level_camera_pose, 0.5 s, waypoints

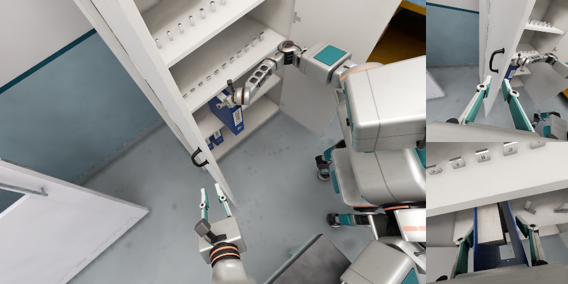R -121 1005 771, -43 74 53, 78 1 62, 96. L -120 596 133, -25 50 83, 96 0 29, 30. Camera 1689, -17 88 44, 98 19 0
R470751443457574553578501562096 L470649283475550583596500529030

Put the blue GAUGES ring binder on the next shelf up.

R483762426450559563579501561096
